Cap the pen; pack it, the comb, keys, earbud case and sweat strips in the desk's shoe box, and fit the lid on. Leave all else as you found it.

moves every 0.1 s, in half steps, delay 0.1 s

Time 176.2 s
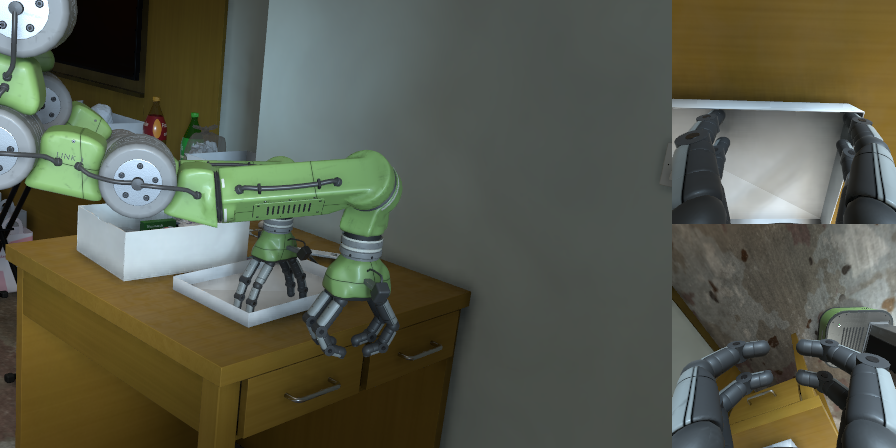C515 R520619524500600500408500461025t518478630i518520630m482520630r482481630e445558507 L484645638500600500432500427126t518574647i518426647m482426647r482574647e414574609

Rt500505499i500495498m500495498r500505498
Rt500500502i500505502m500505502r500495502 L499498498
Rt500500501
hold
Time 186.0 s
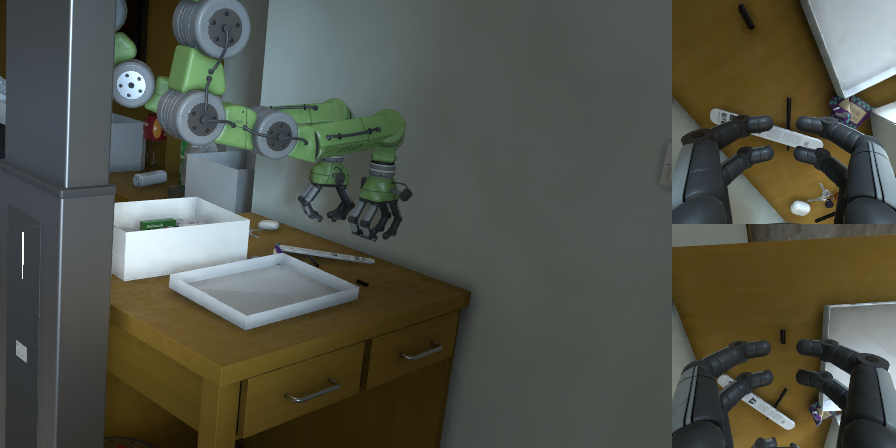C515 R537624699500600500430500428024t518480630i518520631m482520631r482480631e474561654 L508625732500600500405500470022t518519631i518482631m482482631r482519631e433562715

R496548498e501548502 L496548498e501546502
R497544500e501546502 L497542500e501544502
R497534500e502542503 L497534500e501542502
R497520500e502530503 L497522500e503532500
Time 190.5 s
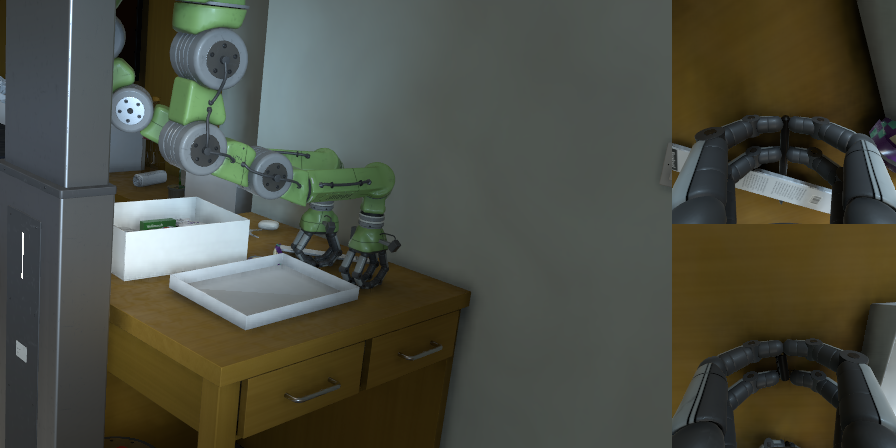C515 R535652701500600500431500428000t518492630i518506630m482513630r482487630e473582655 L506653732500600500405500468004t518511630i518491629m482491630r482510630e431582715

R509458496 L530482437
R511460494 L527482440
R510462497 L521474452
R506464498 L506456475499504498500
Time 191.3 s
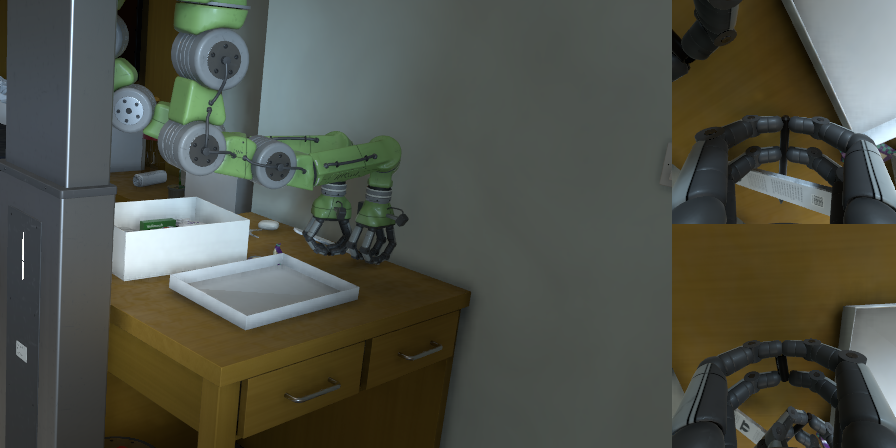C515 R536637702501600500431501428000t518493629i518505629m482512629r482488629e473576655 L510639719500600500402500480004t518511630i518491629m482491630r482510630e433577709

R410466543505500494500 L418472557500582500500e442538519
R408466544506500495500 L418474557501582502500
R408466544505500496500 L417474555501582502500
R408464544505500496500e468512497 L418474554500582503500e469508508
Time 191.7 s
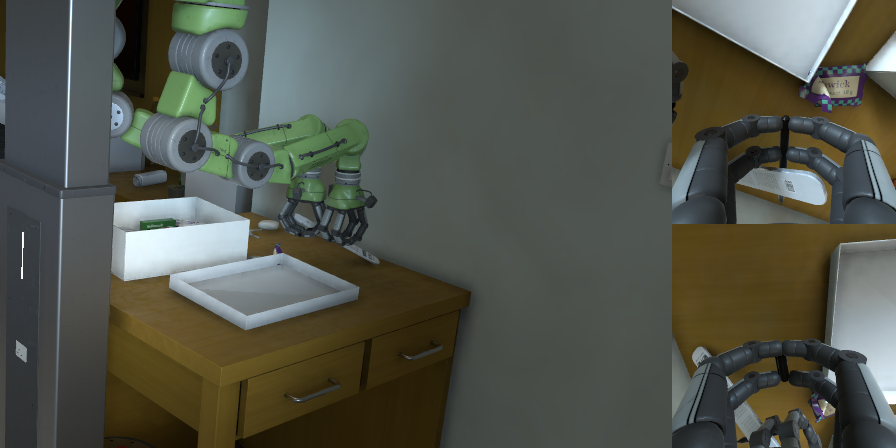C515 R518630711505600504431506428000t518493629i518505629m482512629r482488629e463577652 L494633730502600500407501536004t518511630i518491629m482491630r482510630e419585713

R408466544505500496500e472518499 L418474557502584503500t500496498i500508496m500508496e478500511
R408466544505500496500 L418474557501584502500e451504512
R408464544505500496500 L417474555500582500500
R405466544506500498500 L417474555501582502500
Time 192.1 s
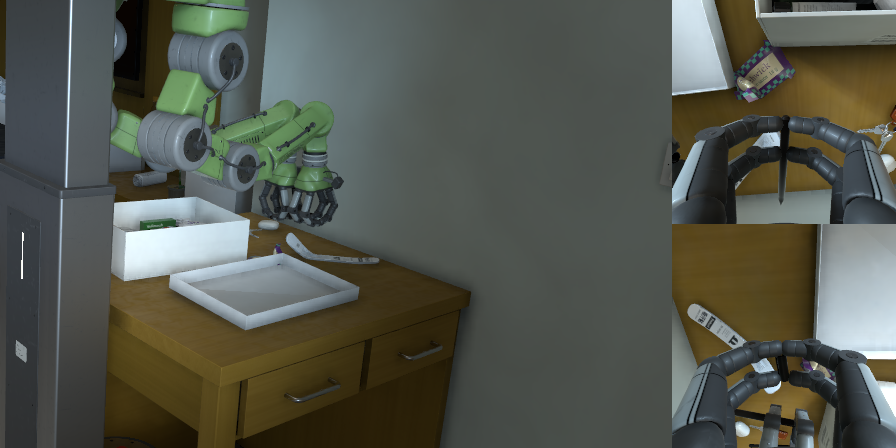C515 R500623720509599508431511428000t518493629i518505629m482512629r482488629e456579651 L478628742501600500443501582004t518511630i518491629m482491630r482510630e408587715

R408468544506500498500 L418474557501582502500
R420472543505500496500 L419474556501582502500
R431480542503500498500 L419474556501582502500
R446488538 L418474554501582502500
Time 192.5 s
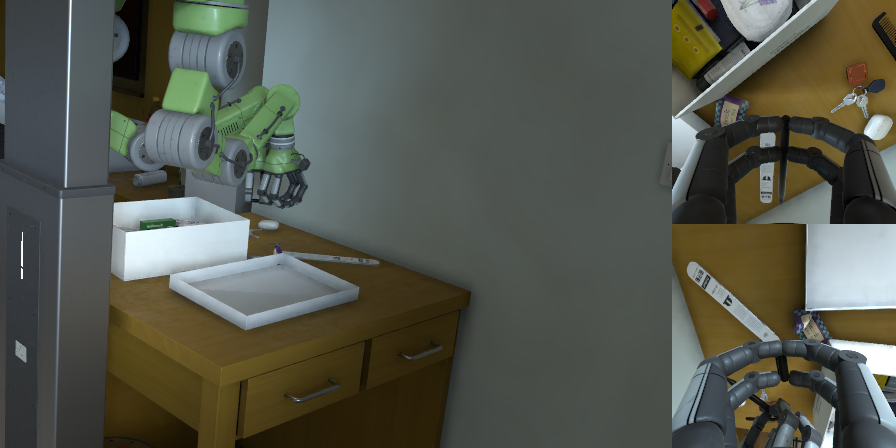C515 R481616730512599511431516429000t518493629i518505629m482512629r482488629e451578653 L461622754501600500498500600004t518511630i518492630m482491630r482510630e399587717

R460494533 L420474553501582502500
R476496518 L432476543501576502500
L450478530501566502500
R500498497503500500500 L481484504501544502500
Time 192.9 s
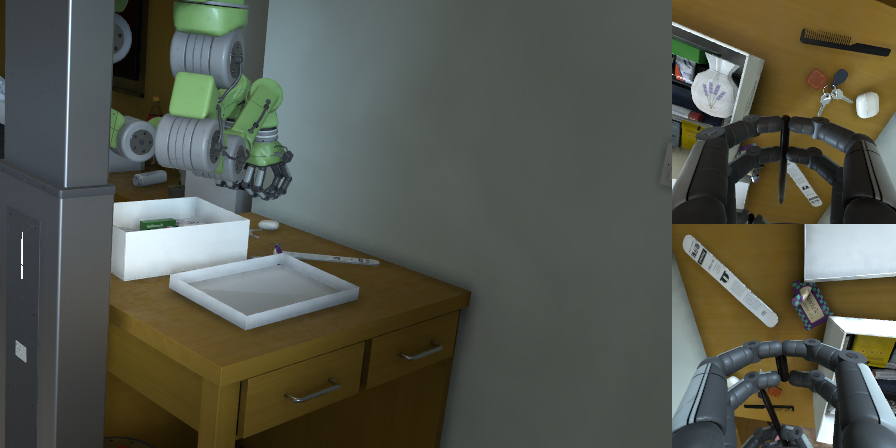C515 R472614737512599511431517429000t518493629i518505629m482512629r482488629e450577658 L445617765501600499553500585004t518511630i518491630m482491630r482510630e391582717

L510492483501520502500
L516496481501506502500
L507498490
hold
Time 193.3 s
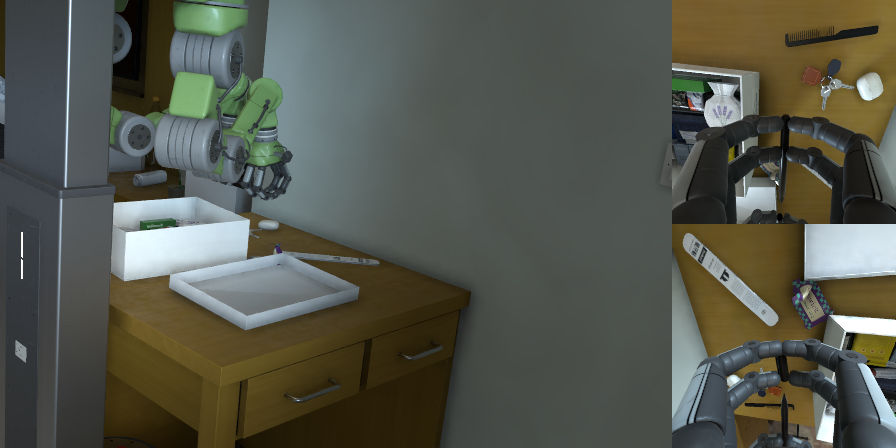C515 R472614737512598512431517429000t518493629i518505629m482512629r482488629e450577658 L445615764500600500570500572004t518511630i518491630m482491630r482510630e391580717

hold
hold
hold
hold
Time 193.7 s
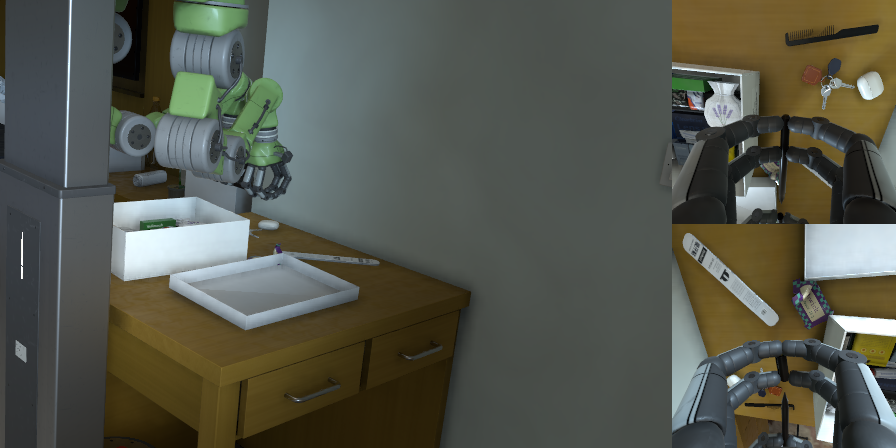C515 R472614737512598513431517429000t518493629i518505629m482512629r482488629e450577658 L445615764500600500569500572004t518511630i518491630m482491630r482510630e391580717

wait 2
R499500498
hold
L502498496t500494497i500510494m500511494r500488494
L510496487t500490494i500517489m500517489r500482489
Re501502502 L517494480t500487492i500520485m500520486r500479485e502488493
L521496474i500521485m500521485r500478485e504488495
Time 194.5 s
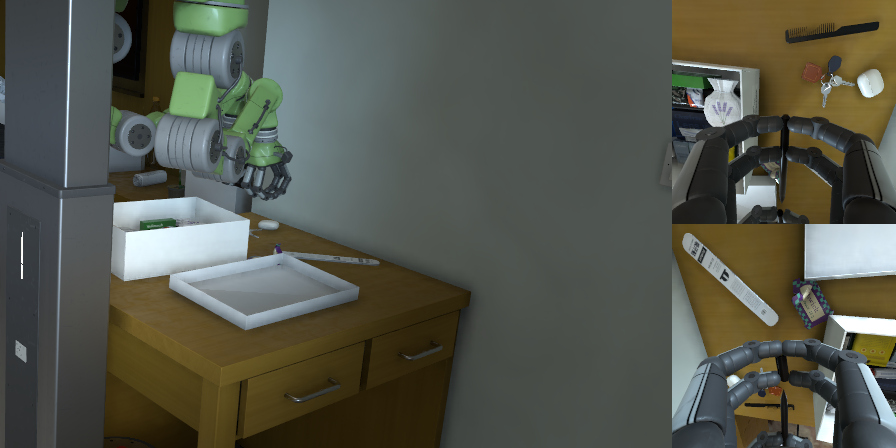C515 R472615737512598512431517429000t518493629i518505629m482512629r482488629e450577658 L446614763500600500570500572003t518511630i518491630m482491630r482510630e391580717

L522498473e506492495
L524498475
L523498478
L523498478
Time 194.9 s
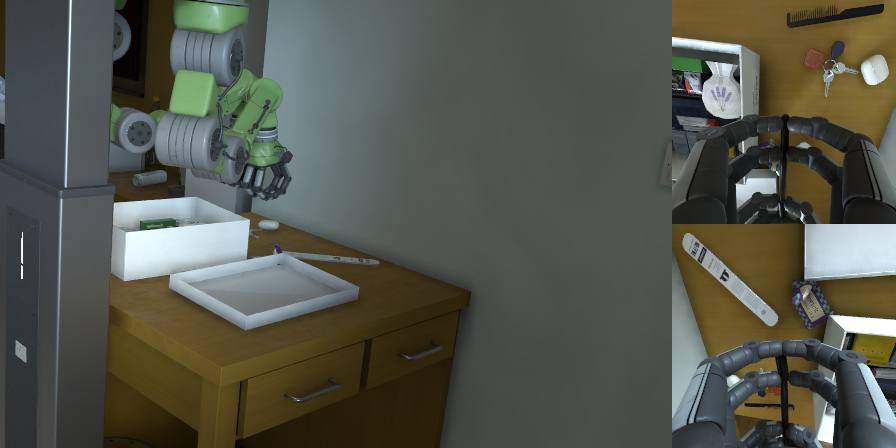C515 R472615737512598512431517429000t518493629i518505629m482512629r482488629e450577658 L451614758500600500569500572003t518510630i518491630m482491630r482510630e392578715

L520498477
L519498478
L519498478
L515498484
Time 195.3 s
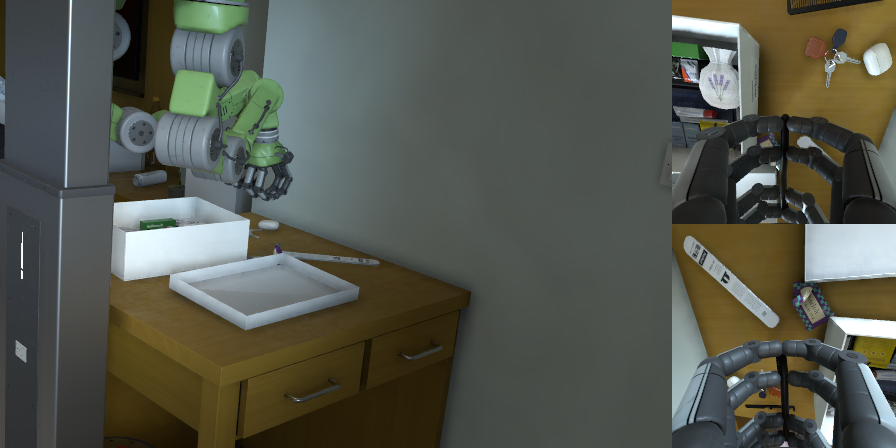C515 R473615737513598512431518430000t519493629i518505629m482511629r482488629e450578658 L454614754499600501569500572003t518510630i518491630m482491630r482510630e393577715

hold
L507498490
hold
L506498491
L502498496
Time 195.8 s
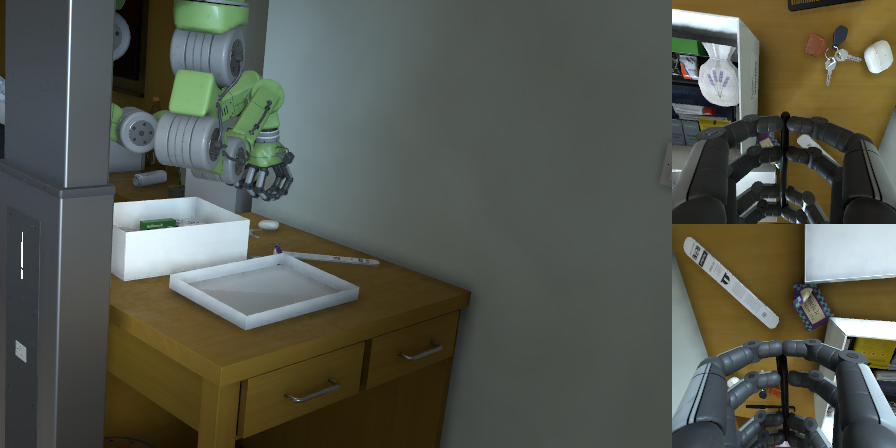C515 R474615737512598513431518430000t519493630i518505629m482511629r482488630e450578657 L455614754500600500569500572003t518510630i518491630m482491630r482511631e394577715

L496498501
L491498504
L490498507
hold
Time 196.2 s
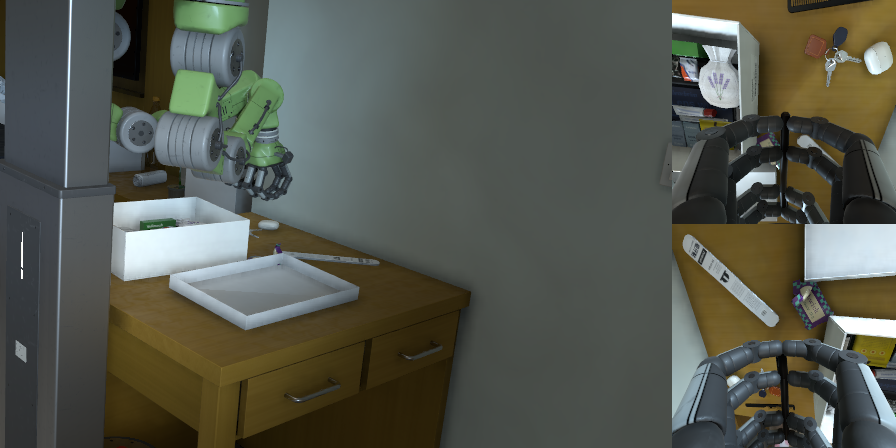C515 R473614737512598513431517430000t519493629i518505629m482511629r482488630e450578658 L454614755500600500569500572003t518510630i518491630m482491630r482510631e393577715

hold
hold
hold
hold
R500498497t500501499i500498498m500498498r500504498 L497496500
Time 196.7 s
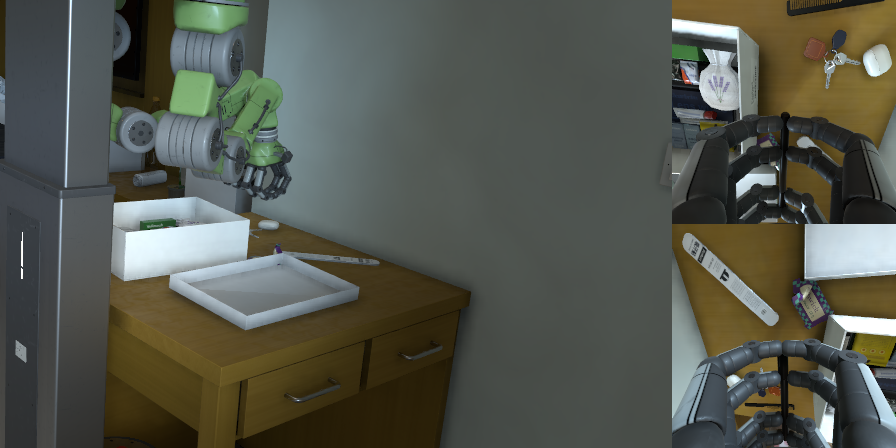C515 R472614737512598513431517429000t518493629i518504629m482511629r482488629e450577658 L453614755500600500569500572003t518510630i518491630m482491631r482510631e393577715

Rt500491501i500510501m500507500r500494500
R500496497t500479501i500523501m500517501r500483501
Rt500478502i500526502m500520502r500481502 L499498498
R499496498t500484501i500519501r500485501
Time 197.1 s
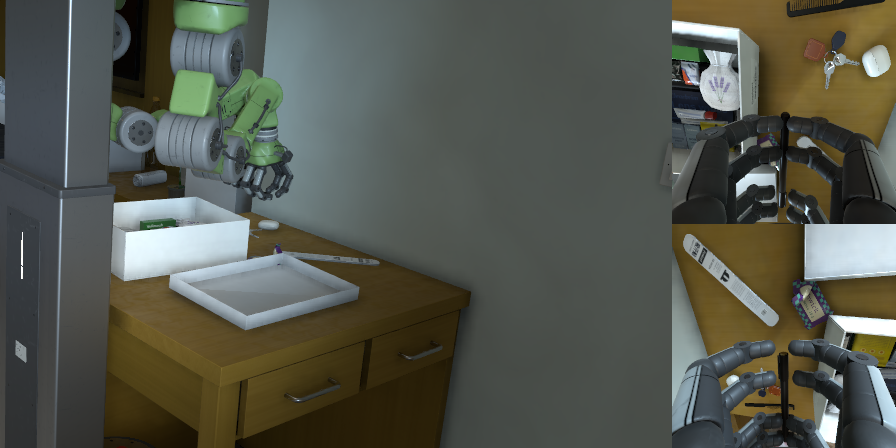C515 R473614737512598512431517429022t518479631i518517630m482520630r482480630e450577658 L453614755500600500569500572003t518510630i518491630m482491631r482510630e393577715

R500496497t500493501
R513492488m500503500
R530492480500498500500 L496500495500502500500
R546506491496484501500t500500499 L484502479500514500500
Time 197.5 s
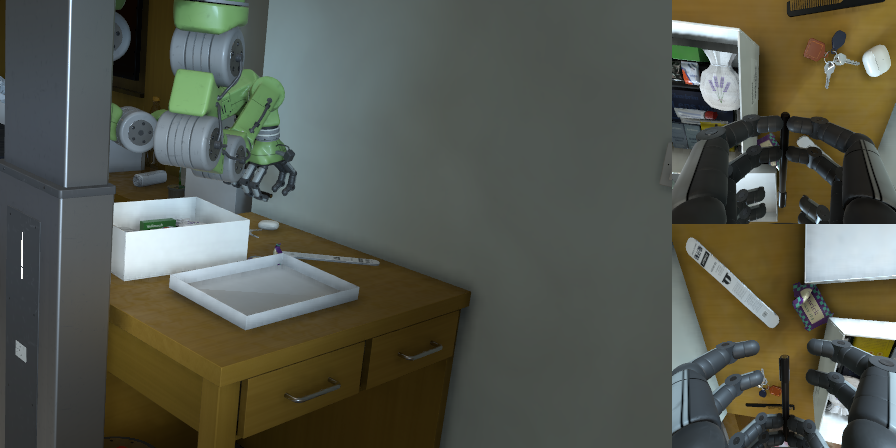C515 R474613736512598513432517429047t518468632i518531631m482531631r482469631e450577657 L453614755500600500570500572003t518510630i518491630m482491631r482510630e393577715

R559526505492468503500 L468506461500530500500
R570542520491456502500 L450512440500546500500
R580552530491450502500m500494499 L437514423500562500500
R580556533490446503500 L432516416500568500500
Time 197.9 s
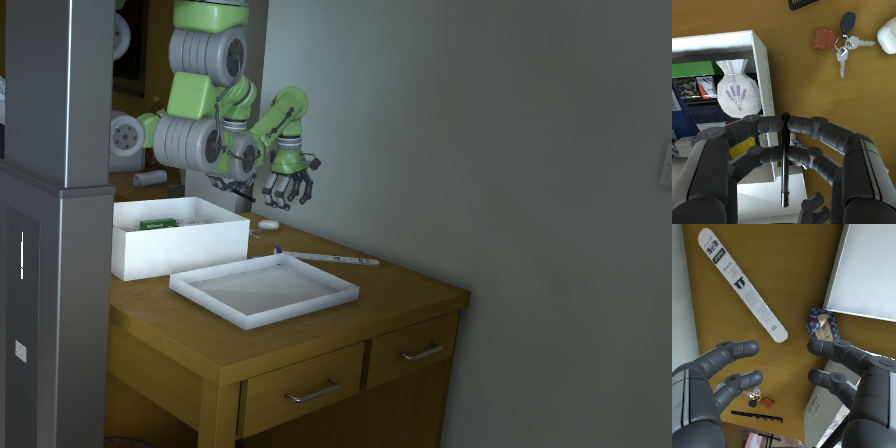C515 R487620738507599509451512414047t518468631i518531631m482533631r482469631e455576661 L446616746501600500585499553003t518510630i518492630m482492631r482511631e386580710

R581558531491446504500m500499500 L432522416498568501500
R580556533492448503500 L440538427500558503500e424522459
R576554531492452503500 L453558441500546503500
R561544524494460502500 L471570464498528501500
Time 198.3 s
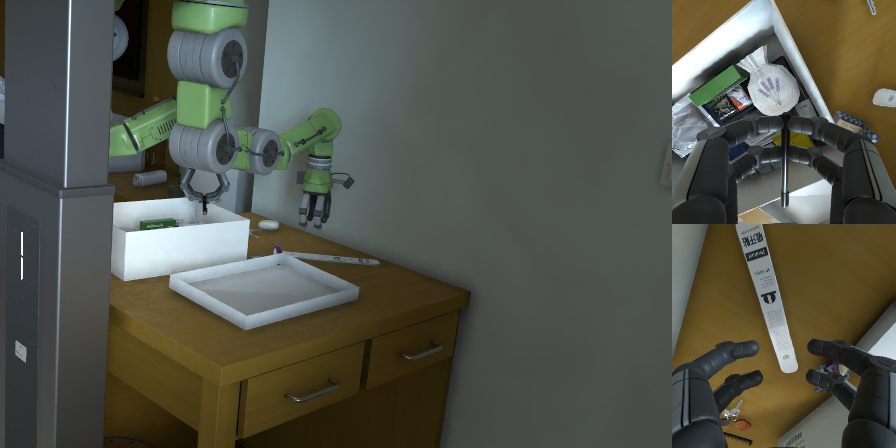C515 R504632744501600503486503401047t518468631i518531631m482531631r482469631e466574673 L432622731501600501599499511003t518510630i518492630m482492631r482511631e369585700

R546528518496470501500e532474536 L488566484e477532490
R524516509499482498500 L496554495498502501500
L498538497
L498520497
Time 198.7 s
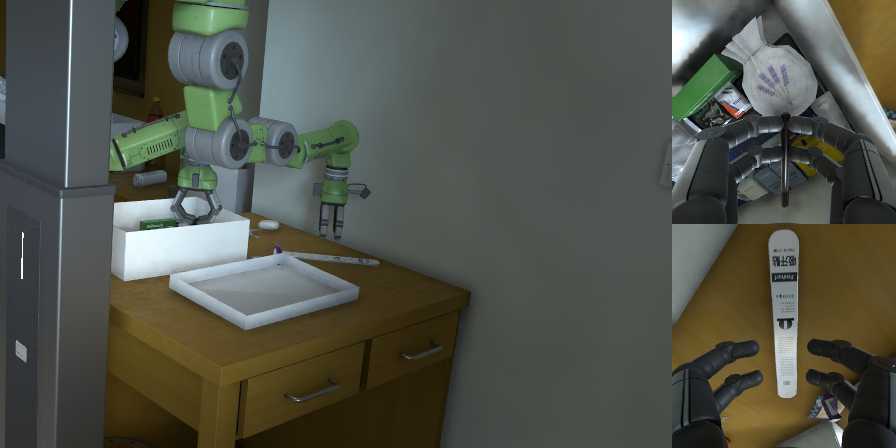C515 R512638747500600500505500400047t518468631i518531631m482531631r482469631e473570681 L430635728500600500600500503003t518510630i518492630m482492631r482511631e362592697

hold
hold
L500498500
hold
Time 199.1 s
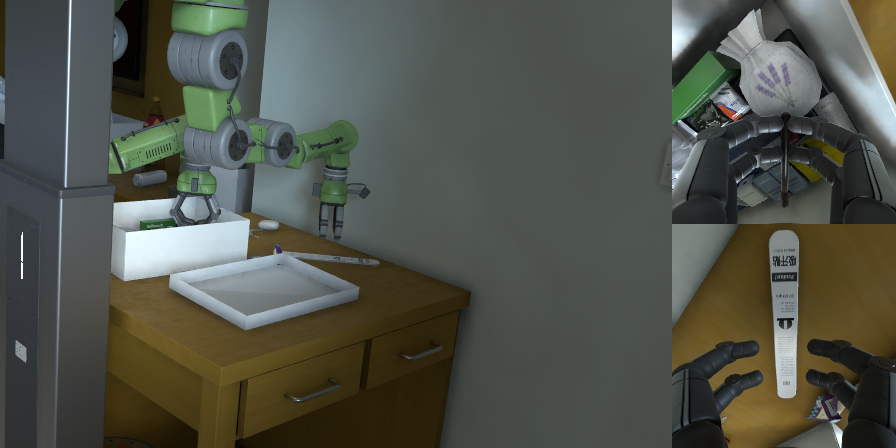C515 R512637747500600500505500400047t518468631i518531631m482531631r482469631e473571681 L430636728500600500600500503003t518510630i518492630m482492631r482511631e362593697

hold
R500500497
R502500499 L499498496
Lt500487491i500520486r500477483
hold
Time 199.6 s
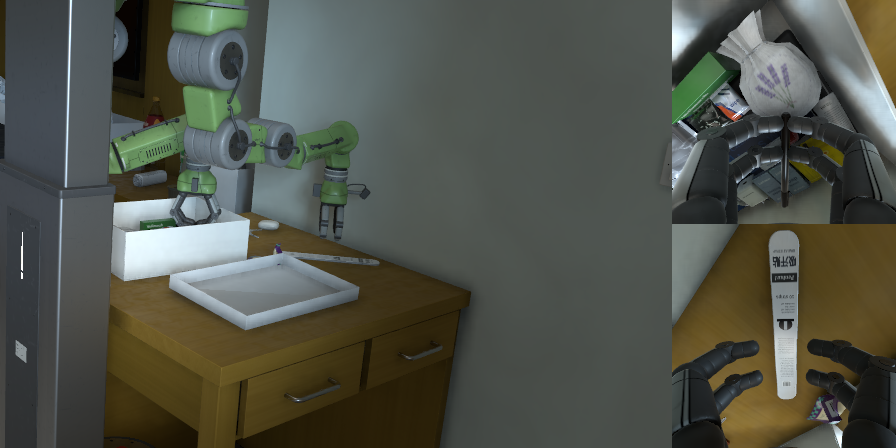C515 R513638747500600500505500400047t518468631i518531631m482531631r482469631e473571681 L430636728500600500600500503003t518510630i518492630m482492631r482511631e362593697

L500500500
hold
R498510497 L499504498t500493495i500511493m500511493r500487492
R499534496 L499512498t500501500i500501500m500501500r500499500
